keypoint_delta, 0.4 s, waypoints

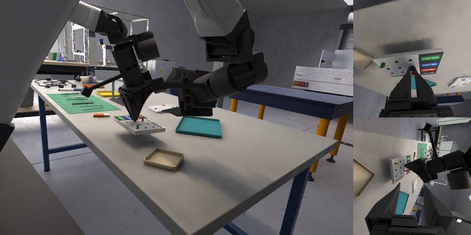R -22 90 515, -52 39 76, -16 -92 36, 59. L -116 172 615, 35 91 25, -58 0 82, 9. Camera 241, 2 26 97, 100 -9 0

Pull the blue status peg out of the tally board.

R500500500500500500500500500 L499496498506500494499500501
